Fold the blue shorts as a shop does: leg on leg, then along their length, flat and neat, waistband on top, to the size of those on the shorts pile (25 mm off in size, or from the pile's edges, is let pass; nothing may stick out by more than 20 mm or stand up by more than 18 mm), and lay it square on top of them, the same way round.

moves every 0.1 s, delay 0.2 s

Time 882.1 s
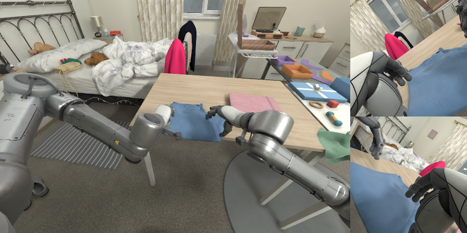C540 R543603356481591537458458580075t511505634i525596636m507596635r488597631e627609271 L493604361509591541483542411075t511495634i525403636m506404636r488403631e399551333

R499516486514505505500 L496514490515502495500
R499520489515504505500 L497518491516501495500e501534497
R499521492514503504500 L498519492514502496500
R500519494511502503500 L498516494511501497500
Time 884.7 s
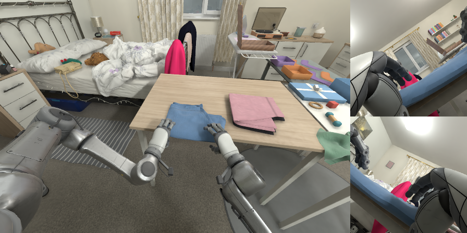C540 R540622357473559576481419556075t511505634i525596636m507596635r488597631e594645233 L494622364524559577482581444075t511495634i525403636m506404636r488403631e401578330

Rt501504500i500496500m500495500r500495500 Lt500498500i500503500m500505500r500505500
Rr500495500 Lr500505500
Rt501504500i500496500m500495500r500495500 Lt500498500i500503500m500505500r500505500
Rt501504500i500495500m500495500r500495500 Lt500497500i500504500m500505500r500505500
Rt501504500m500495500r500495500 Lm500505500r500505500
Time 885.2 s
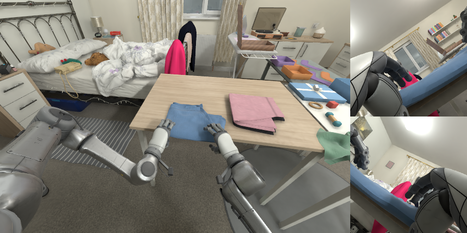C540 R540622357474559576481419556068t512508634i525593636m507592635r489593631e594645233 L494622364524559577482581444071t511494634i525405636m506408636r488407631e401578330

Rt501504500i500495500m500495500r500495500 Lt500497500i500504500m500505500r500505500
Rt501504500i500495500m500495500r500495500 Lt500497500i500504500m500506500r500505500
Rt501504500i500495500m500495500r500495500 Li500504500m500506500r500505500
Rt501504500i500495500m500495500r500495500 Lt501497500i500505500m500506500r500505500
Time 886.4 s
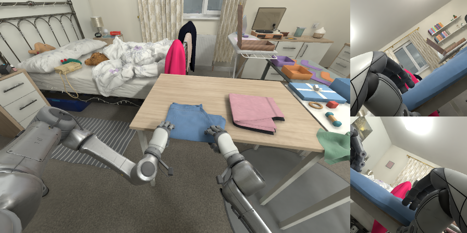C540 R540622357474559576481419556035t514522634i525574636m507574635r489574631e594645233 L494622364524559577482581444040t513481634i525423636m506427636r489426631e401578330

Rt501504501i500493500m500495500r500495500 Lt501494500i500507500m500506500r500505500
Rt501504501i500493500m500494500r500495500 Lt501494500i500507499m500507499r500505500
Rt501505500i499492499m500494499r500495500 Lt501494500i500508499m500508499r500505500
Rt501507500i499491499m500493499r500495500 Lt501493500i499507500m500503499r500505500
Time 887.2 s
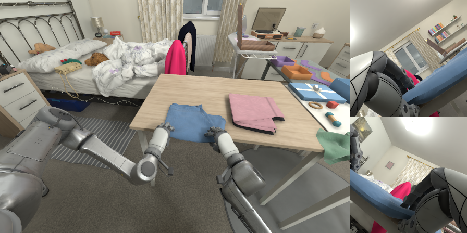C540 R540622357473559577481419555014t516533635i526562637m507565636r489563632e594645233 L494622365524559578483581444019t515470635i525435637m507434637r489438632e401578330

Rt501508499r500492499 Lt501493498i499509497m500505498
Rt501505499i499494498r500496498 Lt502483494i497516495m500509497r500506499
Rt501512496i498489497m500495498r500493497 Lt503474491i496520493m499511496r500506498
Rt502521492i497484494m500492496r500492497 Lt503473490i496521492m499510496r500506497
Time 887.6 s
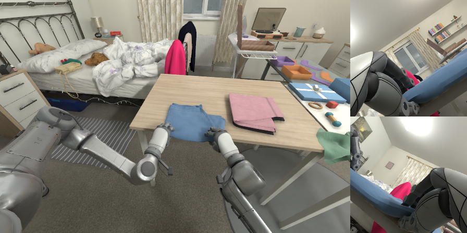C540 R540621357473558577481419555011t516537635i525563637m506565636r488561634e595645233 L494622365524558578483581444015t516467635i526436637m507435636r488441632e401578330

Rt503528488i497480492m500490495r501492497 Lt503475490r500507497
Rt503526489 L500503499499500500500t502476490m500509496r501506498
R501503499t503525489m499491496 Lt502476490r501505498
Rt503525490 Lt502476490
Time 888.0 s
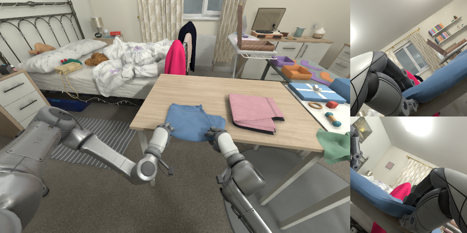C540 R540621357473558577481419555006t517540634i526562637m507564636r488560633e595645234 L495621365524558578483581445007t517462634i527439637m506438636r488443632e401578330

Rt503524490i494482493 Lt502476490i494520492r500506497
Rt503524490 Lt502476490m499510496
Rt503524490 Lt502476490r500505498
Rt503525489 Lt502476491i497521492
R501502500t503525489 L499502500t502476491
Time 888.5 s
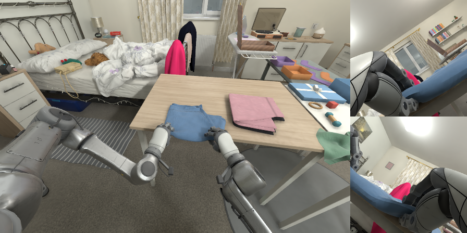C540 R540621357473558577481419555006t517541634i527562637m506564636r489560633e595645233 L495621365524558578483581445007t517461634i524438637m507439636r489443632e401578330

Rt503524490 Lt502476491
R501501500t503524490 L500502500t503475490
Rt503524490 L501501500t503474490
R501501500t503524490 Lt503474490
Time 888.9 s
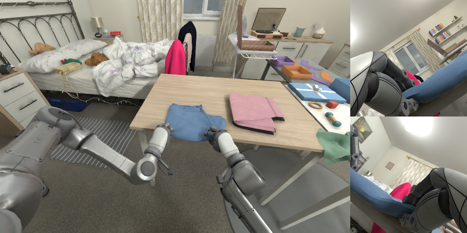C540 R540621357473558577481419555005t517541634i526562637m506564636r489560633e595645234 L494621365524558578483581444006t516462634i528440637m507439636r489443632e401578330

R501500500t503524490 L500500499t503474490m499509496
R501499499t503524490 L500500499t503474490
Rt503524490 L500499499t503474490
R501499499t503524490 Lt503474490
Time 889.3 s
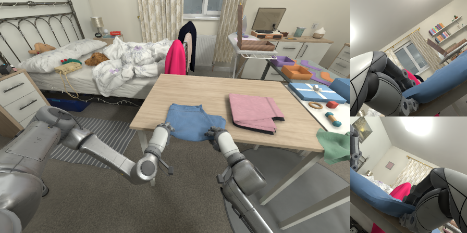C540 R540620357473559577481419555005t517541634i526562637m506563635r489559633e595644234 L494620365524558577483581444006t516462634i528441637m506440635r489443632e401577330

R500499500t503524490 L500499499t503474490
R500498500t503524490 L500498500t503474490
Rt503524490 Lt503474490
R501498499t503524490 L500498499t503474490
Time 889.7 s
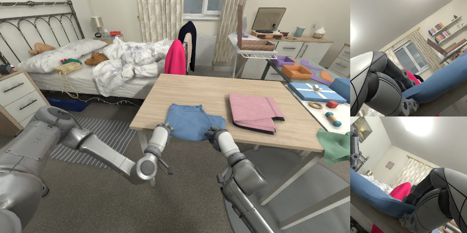C540 R540620357473559576481419556005t517541634i526561637m506563635r489558632e596644234 L494620365524559577483581444005t516462634i528441636m506440635r489444632e400577330

R501498499t503524490 L500498499t503474490i493518493
R500497499t503524490 L500498499t503474490
R500498499t503524490 L500498499t503474489i494519492
Rt503524490 Lt503474490i497520492r500504498
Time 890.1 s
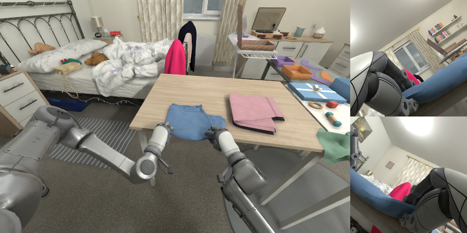C540 R540619357473559576481419556005t517541634i526561637m506563635r489558632e596644234 L494619365524559577483581444005t516462634i525441637m506440635r489444632e400577330

R501499499t503524490 L500498499t503474490
R500498499t503524490 Lt503474490m500508497
R500498499t503524490 Lt503473489
Rt503524490 L500499499t503472489m500509496
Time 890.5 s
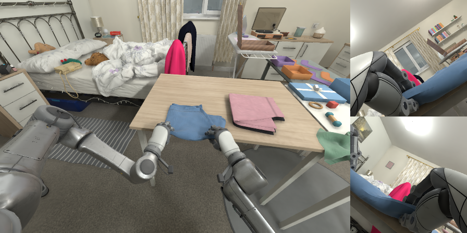C540 R540619357473559576481419556004t517541634i526561637m506563635r489558632e596644234 L494619364524559577483581444005t516463634i528443636m506441635r489444632e400576330

Rt503524490 Lt503472489
Rt503524490 Lt503472489
Rt503524490 Lt503471489
Rt503524490 Lt503471489
Rt503524490 Lt503471489
Rt503524490 Lt503471489
Rt503524490 Lt503471489
Rt503524490 L500500500t503471489
Rt503524490 Lt503471489
Rt503524490 Lt503471489
Rt503524490 Lt503471489
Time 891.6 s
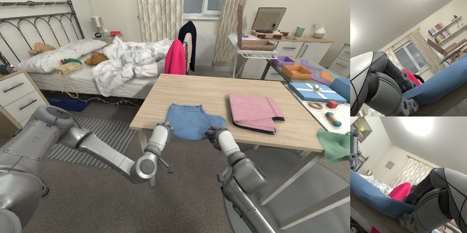C540 R540619357473559576481419556004t517541634i526561637m506563635r489558632e596644235 L494619365524559577483581444004t516463635i529444636m507442636r489444632e400576330

Rt503524490 Lt503471489
R501496500t503524490 L501497500t503471489
R501491502499500500500t503524490 L501492502499500500500t503471489
R501485505498500499500t503524490 L501485505498500501500t503471489
R501480508497501499500t503524490 L501479508497500501500t503471489e498479504
R502477511496501498500t503524490 L502476511496500501500t503471489
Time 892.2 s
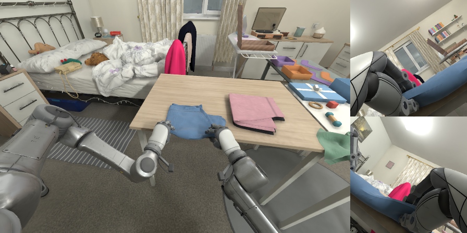C540 R540617358473559576481420556004t517541634i526561637m506563635r489558632e597643236 L495618365524559577483581443004t516464635i529444636m507442636r489444632e400576330

R503475513495500498500t503524490e523479537 L503476513495500502500t503471489
R503476515495500498500t503524490e523476539 L503476515495500502500t503471489
R503477516495500498500t503524490e519476538 L503477516495500502500t503471489
R503478516494500498500t503524490 L502478516495500502500t503471489
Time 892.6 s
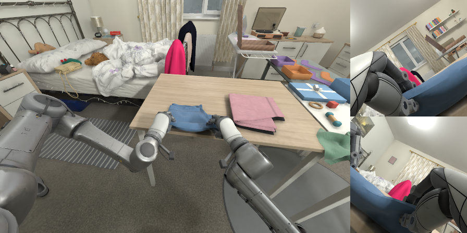C540 R541608363475565572479424562004t517541634i526561637m506563635r489557632e605637249 L496608370522565572481576438004t516464635i529445636m507442636r489444632e398566331

R503478516494500498500t503525490 L503478516495500502500t503471489
R503478517494500498500t503525490 L503478517494500502500t503471489
R503478517495500498500t503525490 L503478517494500502500t503471489e499474501
R503477516495500498500t503525490i496482493m500492497 L502478517494500502500t503471489e500473500
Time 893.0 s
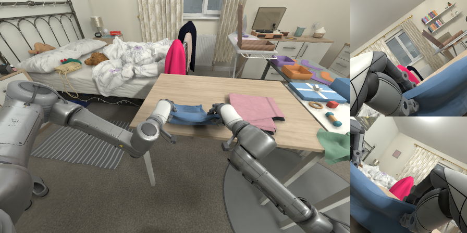C540 R542599370477572566477430568004t517541634i526561637m506562635r489557632e612627264 L497599378520571567479570432004t516464635i529445636m507442636r489444632e397556332

R503478516494500498500t503525490 L502478516495500502500t503471489e501474500
R503477516494500498500t503525490 L503478516495500502500t503471489
R504478517494501497500t503526489i496481492 L503478517494500502500t503471489
R503479517494501498500t503526489 L503478517494500502500t503471489
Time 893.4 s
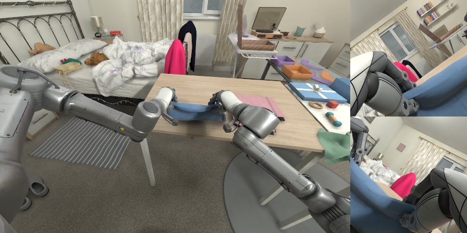C540 R543591377479578559475437574004t517541634i526561637m506562635r489557632e615616277 L498591385518578560477563426004t516464635i529445636m507442635r489444632e397546331

R503478517494500498500t503526489 L502477517494500502500t503471489
R503478516494500498500t503526489m500492496 L502478517494500502500t503471488
R503478516494500497500t503526489 L503478516494500502500t503471488e507477499
R503478516494500497500t503526489 L503478516494500502500t503471488e508477499
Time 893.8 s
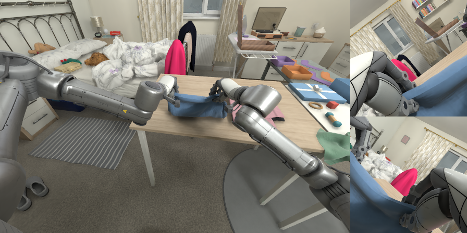C540 R544583385482583552473445579004t517540634i528560636m506562635r489557632e617604288 L499583392516584552476555420004t516464635i529445636m507442635r489444631e398537331

R503478517494500498500t503526489i494483493 L503478517494500502500t503471489e509479499
R503480515495500498500t503526489 L502480515495500502500t503471489e509483500
R503484511496500498500t503526489 L501484511496500501500t503471488e508487500
R502489507498500499500t503526489i496481492 L501489507498500501500t503470488
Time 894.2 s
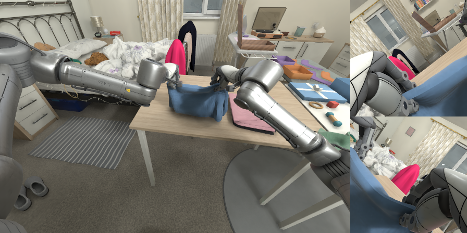C540 R545574392485589544471453584004t517540634i526560637m507562635r489556632e616590297 L500574399514589544474547415004t516464635i529445636m507442635r489444631e401526330

Rt503526489 Lt503470488
Rt503526489 Lt503470488
Rt503526489 Lt503470488
Rt503526489 Lt503470488
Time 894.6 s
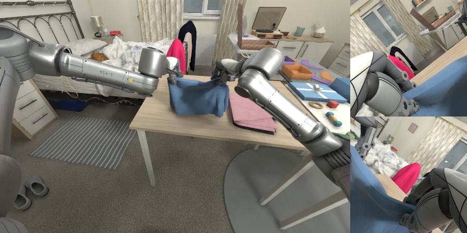C540 R546571394485590541471456585004t517540634i525560637m507561635r489556631e615584301 L501571402513590542474544414004t516464635i529445636m507442635r489444631e403522330

Rt503526489 Lt503470488
Rt503526489 Lt503470488
Rt503526489 Lt503470488
R500497499t503526489 L499498499t503470488
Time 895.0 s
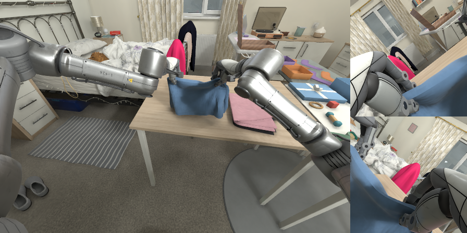C540 R546571394485590541471456585004t517540634i525560637m507561635r489556631e615584301 L501571402513590542474544414004t516464635i529445636m507442635r489444631e403522330

R500493499t503526489e500493501 L499493499t503470488e501496501
R501486498t503526489e500486500 L499485499t503470488e501488501
R501478498t503526489e500479500 L500477498t503470488e502480501
R501472498t503526489e499475502 L500472498t503470488e502477500
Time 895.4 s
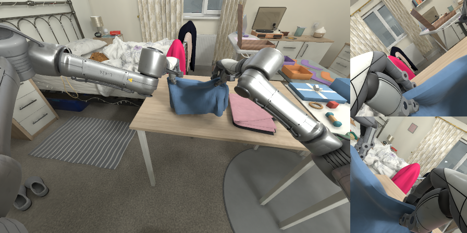C540 R546571394485590541471456585004t517540634i525560637m507561635r489556631e615585301 L500571402513590542474544414004t516464635i529445636m507442635r489444631e403523330

R500472498t503526489e499476503 L500473498t503470488e501478500
R500478499t503526489e498480502 L499478499t503470488e501481501
R500479499t503526489e498480501 L499480499t503470488e501482501
R500478499t503526489e499479501 L499478499t503470488e501481501
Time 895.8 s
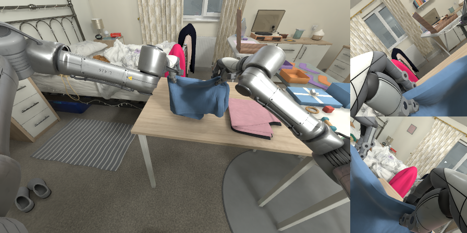C540 R546569394485590541471456585004t517540634i525560637m507561635r489556631e615584301 L501569402513590542474544414004t516464635i529445636m507442635r489444631e403522330

R501477498t503526489e499479501 L500478499t503470488e502481501
R501480498t503526489e499481500 L500480499t503470488e502482502
R501481499t503526489e499481500 L500481499t503470488e502482502
R500485499t503526489e499483499 L499485498t503470488e501484502
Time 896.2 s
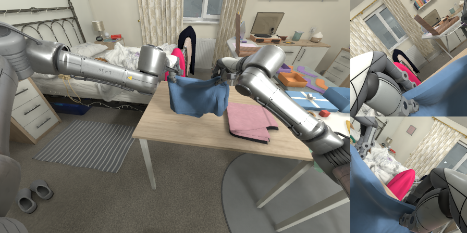C540 R546569394485590541471456585004t517540634i525560637m507561635r489556631e615584301 L500569402513590542474544414004t516464635i529445636m507442635r489444631e403522329

R500491498t503526489 L499492498t503470488
Rt503526489 Lt503470488
Rt503526489 Lt503470488
Rt503526489 Lt503470488
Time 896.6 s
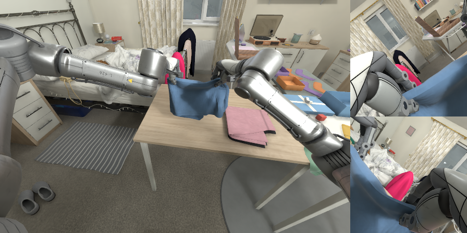C540 R546571394485590541471456585004t517540634i525560637m507561635r489556631e616584301 L500571402513590542474544414004t516464635i529445636m507442635r489444631e403522330

Rt503526489 Lt503470488
Rt503526489 Lt503470488
Rt503526489 Lt503470488
Rt503526489 Lt503470488
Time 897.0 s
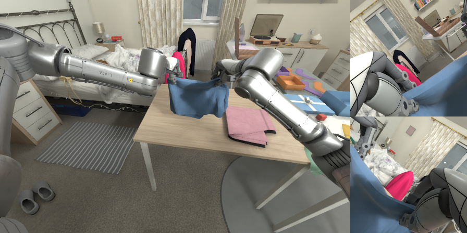C540 R546571394485590541471456585004t517540634i525560637m507561635r489556631e615584301 L500571402513590542474544414004t516464635i529445636m507442635r489444631e403522330

Rt503526489 Lt503470488
Rt503526489 Lt503470488
Rt503526489 Lt503470488
Rt503526489 Lt503470488
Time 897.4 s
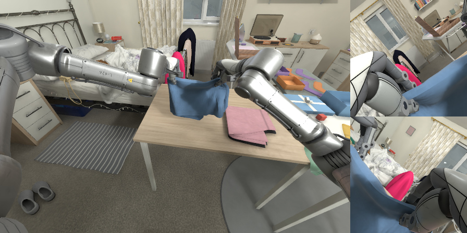C540 R546571394485590541471456585004t517540634i525560637m507561635r489556631e615584301 L500571402513590542474544414004t516464635i529445636m507442635r489444631e403522330

Rt503526489 Lt503470488
Rt503526489 Lt503470488
Rt503526489 Lt503470488
Rt503526489 Lt503470488
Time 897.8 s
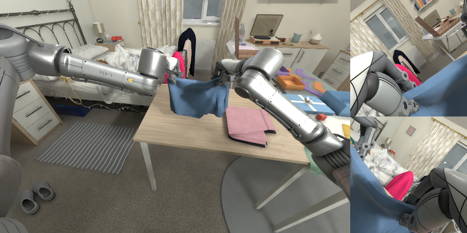C540 R546571394485590541471456585004t517540634i525560637m507561635r489556631e615584301 L500571402513590542474544414004t516464635i529445636m507442635r489444631e403522330

Rt503526489 Lt503470488
Rt503526489 Lt503470488
Rt503526489 Lt503470488
Rt503526489 Lt503470488
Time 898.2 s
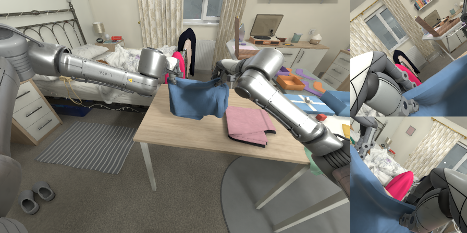C540 R546571394485590541471456585004t517540634i525560637m507561635r489556631e615584301 L500571402513590542474544414004t516464635i529445636m507442635r489444631e403522330

Rt503526489 Lt503470488
Rt503526489 Lt503470488
Rt503526489 Lt503470488
Rt503526489 Lt503470488
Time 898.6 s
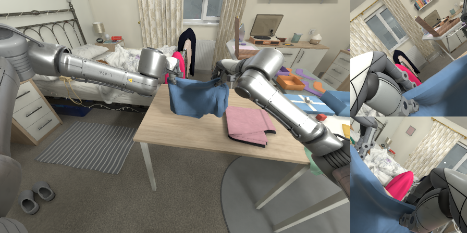C540 R546571394485590541471456585004t517540634i525560637m507561635r489556631e615584301 L500571402513590542474544414004t516464635i529445636m507442635r489444631e403522330

Rt503526489 Lt503470488
Rt503526489 Lt503470488
Rt503526489 Lt503470488
Rt503526489 Lt503470488
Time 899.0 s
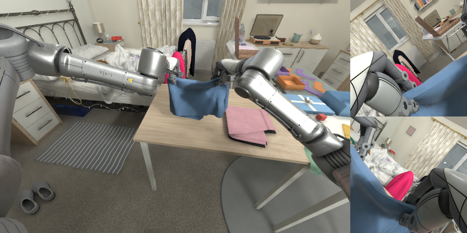C540 R546571394485590541471456585004t517540634i525560637m507561635r489556631e615584301 L500571402513590542474544414004t516464635i529445636m507442635r489444631e403522330

Rt503526489 Lt503470488
Rt503526489 Lt503470488
Rt503526489 Lt503470488
Rt503526489 Lt503470488
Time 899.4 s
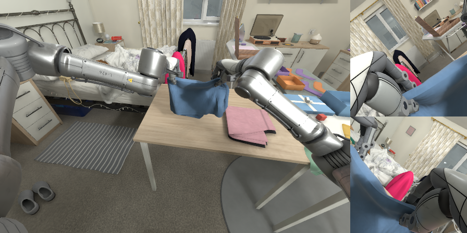C540 R546571394485590541471456585004t517540634i525560637m507561635r489556631e615584301 L500571402513590542474544414004t516464635i529445636m507442635r489444631e403522330

Rt503526489 Lt503470488
Rt503526489 Lt503470488
Rt503526489 Lt503470488
Rt503526489 Lt503470488
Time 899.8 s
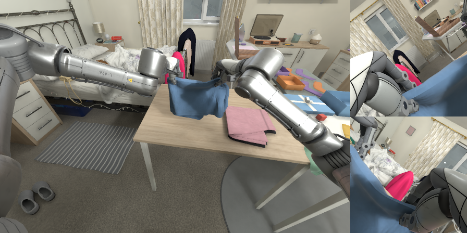C540 R546571394485590541471456585004t517540634i525560637m507561635r489556631e615584301 L500571402513590542474544414004t516464635i529445636m507442635r489444631e403522330

Rt503526489 Lt503470488
Rt503526489 Lt503470488
Rt503526489 Lt503470488
Rt503526489 Lt503470488
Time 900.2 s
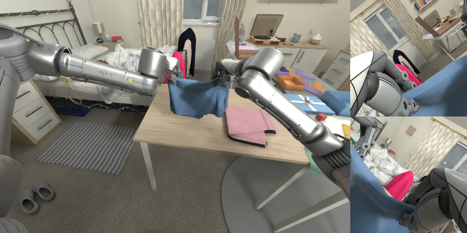C540 R546571394485590541471456585004t517540634i525560637m507561635r489556631e615584301 L500571402513590542474544414004t516464635i529445636m507442635r489444631e403522330

Rt503526489 Lt503470488
Rt503526489 Lt503470488
Rt503526489 Lt503470488
Rt503526489 Lt503470488
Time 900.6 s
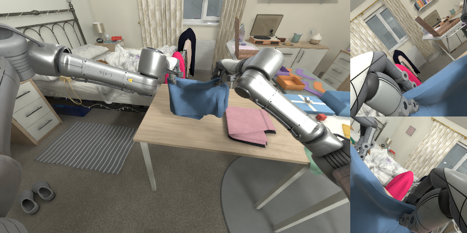C540 R546571394485590541471456585004t517540634i525560637m507561635r489556631e615584301 L500571402513590542474544414004t516464635i529445636m507442635r489444631e403522330

Rt503526489 Lt503470488
Rt503526489 Lt503470488
Rt503526489 Lt503470488
Rt503526489 Lt503470488
Rt503526489 Lt503470488
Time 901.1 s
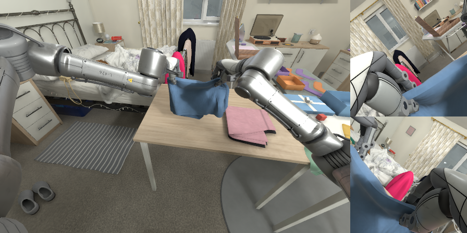C540 R546571394485590541471456585004t517540634i525560637m507561635r489556631e615584301 L500571402513590542474544414004t516464635i529445636m507442635r489444631e403522330

Rt503526489 Lt503470488 B500501498
Rt503526489 Lt503470488 B502504492
Rt503526489 Lt503470488 B504508484
Rt503526489 Lt503470488 B506513474
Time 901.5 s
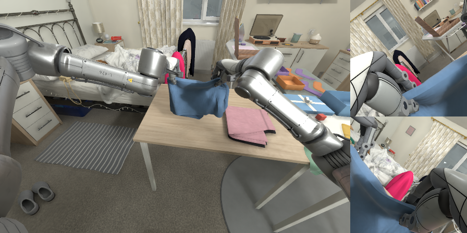C540 R546571394485590541471456585004t517540634i525560637m507561635r489556631e615584301 L500571402513590542474544414004t516464635i529445636m507442635r489444631e403522329

Rt503526489 Lt503470488 B507518464
Rt503526489 Lt503470488 B509523455
Rt503526489 Lt503470488 B512526448
R500499499t503526489 Lt503470488 B514529440
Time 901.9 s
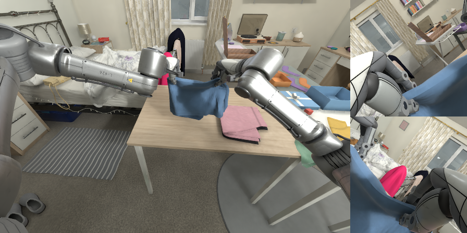C540 R546571394485590541471456585004t517540634i525560637m507561635r489556631e615584302 L500571402513590542474544414004t516464635i529445636m507442635r489444631e402522328

Rt503526489 Lt503471488 B515532434
Rt503526489 Lt503471488 B516536428
Rt503526489 Lt503471489 B518538424
Rt503526489 Lt503471489 B519539420
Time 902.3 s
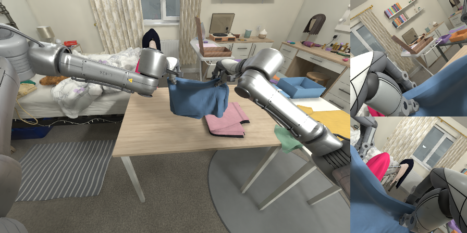C540 R546571394485590541471456585004t517540634i525560637m507561635r489556631e615584303 L500571402513590542474544414004t516464635i529445636m507442635r489444631e402522326

Rt503526489 Lt503471489 B520540417
Rt503526489 Lt503471489 B520541416
Rt503526489 Lt503471489 B520541416
Rt503526489 Lt503471489 B519540417
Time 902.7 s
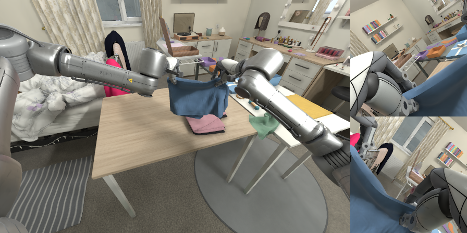C540 R546571394485590541471456585004t517540634i525560637m507561635r489556631e615584303 L500571402513590542474544414004t516464635i529445636m507442635r489444631e402522326

Rt503526489 L500498498t503471488 B519539419
Rt503526489 Lt503471488 B518538423
Rt503526489 Lt503471489 B517536427
Rt503526489 Lt503471489 B515533433
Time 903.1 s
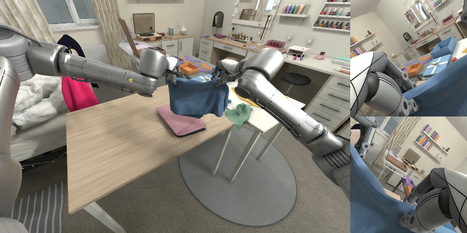C540 R546571394485590541471456585004t517540634i525560637m507561635r489555631e615584303 L500571402513590542474544414004t516464635i529445636m507442635r489444631e402522326

Rt503526489 Lt503471489 B514530439
Rt503526489 Lt503471489 B512526446
Rt503526489 Lt503471489 B510522454
Rt503526489 Lt503471489 B508519462
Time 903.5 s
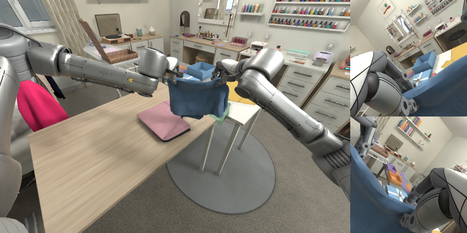C540 R546571394485590541471456585004t517540634i525560637m507561635r489555631e615584302 L500571402513590542474544414004t516464635i529445636m507442635r489444631e403522327

Rt503526489 Lt503471489 B506514472
Rt503526489 Lt503471488 B504510481
Rt503526489 Lt503471488 B502505491
Rt503526489 Lt503471489
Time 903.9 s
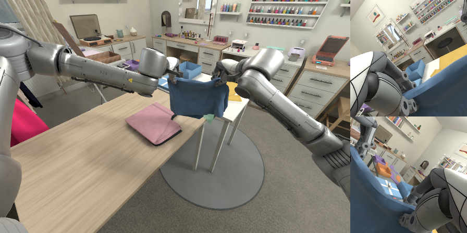C540 R546571394485590541471456585004t517540634i525560636m507561635r489555631e616584301 L501571402513590542474544414004t516464635i529445636m507442635r489444631e403522329

Rt503526489 Lt503471489
Rt503526489 Lt503471489
Rt503526489 Lt503471489
Rt503526489 Lt503471489
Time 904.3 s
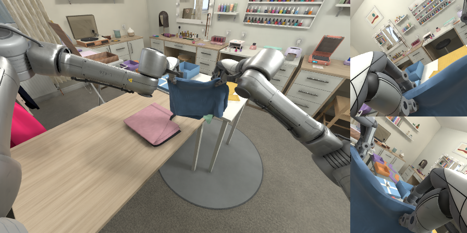C540 R546571394485590541471456585004t517540634i525560636m507561635r489555631e615584301 L500571402513590542474544414004t516464635i529445636m507442635r489444631e403522330

Rt503526489 Lt503471489
Rt503526489 Lt503471488
Rt503526489 Lt503471488
Rt503526489 Lt503471489
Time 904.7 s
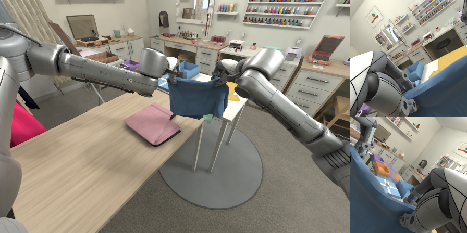C540 R546571394485590541471456585004t517540634i525560636m507561635r489555631e615584301 L500571402513590542474544414004t516464635i529445636m507442635r489444631e403522330

Rt503526489 Lt503471489
Rt503526489 Lt503471489
Rt503526489 Lt503471489
Rt503526489 Lt503471489
Rt503526489 Lt503471489
Rt503526489 Lt503471488
Rt503526489 Lt503471488
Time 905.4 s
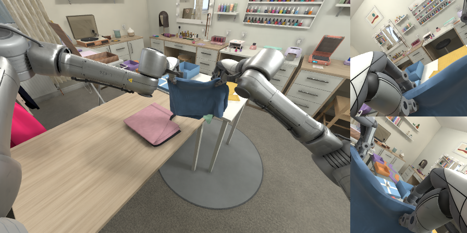C540 R546571394485590541471456585004t517540634i525560636m507561635r489555631e615584301 L500571402513590542474544414004t516464635i529445636m507442635r489444631e403522330

R500499499t503526489 Lt503471489
R498499500500501500500t503526489 L498499501500501500500t503471489
R495499501500502500500t503526489 L495499505500502500500t503471489
R491499504500504500500t503526489 L491499510500504500500t503471489
R488499506500505500500t503526489 L489499514500505500500t503471489
